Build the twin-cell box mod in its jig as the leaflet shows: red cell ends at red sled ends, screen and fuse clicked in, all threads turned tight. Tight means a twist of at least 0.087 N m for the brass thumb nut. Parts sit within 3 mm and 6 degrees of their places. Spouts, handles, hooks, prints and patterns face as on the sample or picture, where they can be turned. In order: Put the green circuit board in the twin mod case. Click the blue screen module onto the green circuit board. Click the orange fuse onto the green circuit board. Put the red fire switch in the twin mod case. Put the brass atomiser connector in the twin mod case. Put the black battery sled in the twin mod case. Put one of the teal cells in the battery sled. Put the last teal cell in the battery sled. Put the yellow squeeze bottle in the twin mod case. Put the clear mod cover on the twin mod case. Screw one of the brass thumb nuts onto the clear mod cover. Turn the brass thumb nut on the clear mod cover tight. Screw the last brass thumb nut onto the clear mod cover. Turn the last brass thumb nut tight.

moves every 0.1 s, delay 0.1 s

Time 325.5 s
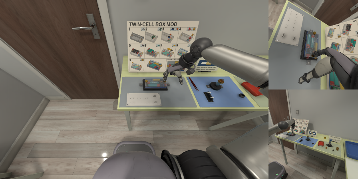C555 R554596334529594481421535551080t513493604i520586605m506586606r492534555e595544266

R503499522501427500500e480508535
R497499521501427500500
R493500521501427500500
R488500519500427500500
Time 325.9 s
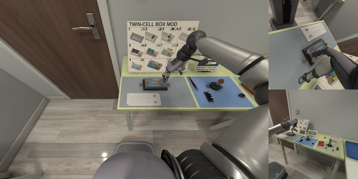C555 R555596342533594510410534473080t513493604i520586605m506586606r492534555e588546277

R485500517500427500500
R481499512500428500500
R479499509501428500500e477502519
R478499504501428500500e482500513
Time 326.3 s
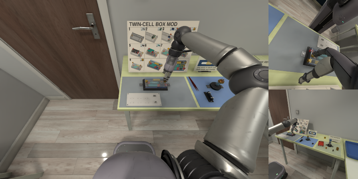C555 R550596348514594531462534414080t513493604i520586605m506586606r492534555e578546288

R478499501500431500500e488500507
R484499498500451500500
hold
R497499499500492500500
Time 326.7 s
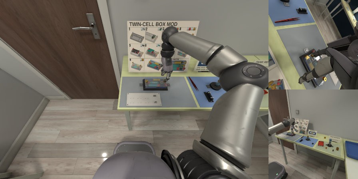C555 R543596349490594532528534410080t513493604i520586605m506586606r492534555e573546291

hold
hold
hold
R499503499
R500506499501505500500
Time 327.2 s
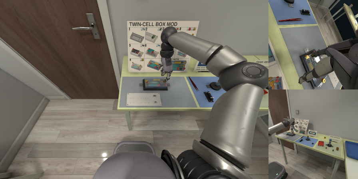C555 R542596349489594532531534411080t513493604i520586605m506586606r492534555e573546291

R507506500501524500500
R514504501500547500500
R519504500500565500500m499502500
R521504496500572500500e520504488
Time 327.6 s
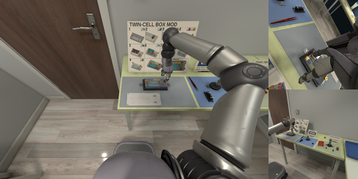C555 R545597349496594534511534407079t513493604i520586605m506584605r492534555e574547291

R520504491501573499500m499503500e527503481
R518503487501573499500e531502475
R515503484501573499500
R511503481500574500500m500504501
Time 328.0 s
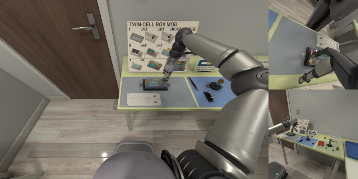C555 R552597347523594525437534430079t513493604i520586605m505584604r492534555e581547286

R507504479500574500500
R502504478500573500500e527498463
R497504478500573499500m500503501e523497464
R493504479499573499500e517496468
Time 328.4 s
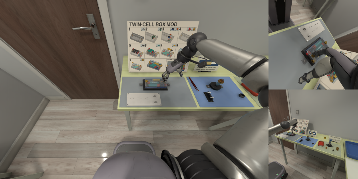C555 R555597339534594500406534503080t513493604i520586605m505586605r492534555e591546274

R488504481499573500500e510491474
R484505484499573500500m501502501e503486480
R481505487499573500500e494479489
R479505491498574500500e485472497
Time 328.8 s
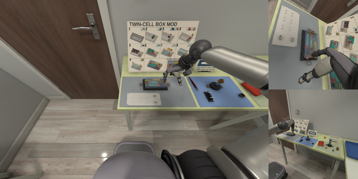C555 R552597332522594475440533573080t513493604i520586605m505586605r492534555e596543264

R478505496498574500500e475467506
R478505500498573500500e466464513
R479505505498573500500m500501501e459465519
R480505509498573500500e454469523
